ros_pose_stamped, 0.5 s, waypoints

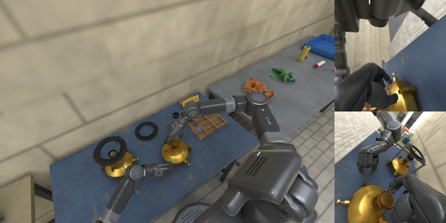R 438 -54 171, 0 -1 -100, 18 98 -1, 48, tips 15 16 124, 24 78 125, 6 79 125, -10 41 66, -21 39 60. L 358 46 94, 40 -58 -71, 79 61 -6, 15, tips 15 -26 125, 15 -68 125, 7 -43 74, -10 -40 66, -22 -39 60. Base. Camera 39 205 939, 59 -33 -74, -54 -84 -5
right_pose: {position: {x: 0.4384, y: -0.0543, z: 0.1706}, orientation: {x: -0.090, y: -0.996, z: 0.004, w: 0.001}}
right_gripper: {position: 0.0479}
right_thumb: {thumb_x: 0.0146, thumb_y: 0.0155, thumb_z: 0.1242}
right_index: {index_x: 0.0236, index_y: 0.0783, index_z: 0.1253}
right_middle: {middle_x: 0.0063, middle_y: 0.0786, middle_z: 0.1250}
right_ring: {ring_x: -0.0100, ring_y: 0.0405, ring_z: 0.0657}
right_little: {little_x: -0.0215, little_y: 0.0390, little_z: 0.0597}
left_pose: {position: {x: 0.3576, y: 0.0457, z: 0.0942}, orientation: {x: 0.394, y: 0.835, z: -0.193, w: 0.332}}
left_gripper: {position: 0.0146}
left_thumb: {thumb_x: 0.0152, thumb_y: -0.0258, thumb_z: 0.1247}
left_index: {index_x: 0.0151, index_y: -0.0675, index_z: 0.1253}
left_middle: {middle_x: 0.0066, middle_y: -0.0433, middle_z: 0.0737}
left_ring: {ring_x: -0.0098, ring_y: -0.0399, ring_z: 0.0656}
left_little: {little_x: -0.0216, little_y: -0.0392, little_z: 0.0597}
base: {forward: 0.0000, left: 0.0000, turn_left: 0.000}

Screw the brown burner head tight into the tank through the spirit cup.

right_pose: {position: {x: 0.4376, y: -0.0528, z: 0.1689}, orientation: {x: 0.403, y: -0.915, z: 0.004, w: 0.002}}
right_gripper: {position: 0.0482}
right_thumb: {thumb_x: 0.0147, thumb_y: 0.0154, thumb_z: 0.1242}
right_index: {index_x: 0.0236, index_y: 0.0784, index_z: 0.1253}
right_middle: {middle_x: 0.0063, middle_y: 0.0787, middle_z: 0.1249}
right_ring: {ring_x: -0.0101, ring_y: 0.0406, ring_z: 0.0659}
right_little: {little_x: -0.0212, little_y: 0.0390, little_z: 0.0598}
left_pose: {position: {x: 0.3577, y: 0.0457, z: 0.0943}, orientation: {x: 0.395, y: 0.835, z: -0.193, w: 0.332}}
left_gripper: {position: 0.0149}
left_thumb: {thumb_x: 0.0145, thumb_y: -0.0265, thumb_z: 0.1248}
left_index: {index_x: 0.0148, index_y: -0.0672, index_z: 0.1252}
left_middle: {middle_x: 0.0066, middle_y: -0.0434, middle_z: 0.0740}
left_ring: {ring_x: -0.0098, ring_y: -0.0400, ring_z: 0.0651}
left_little: {little_x: -0.0214, little_y: -0.0392, little_z: 0.0597}
base: {forward: 0.0000, left: -0.0001, turn_left: 0.000}
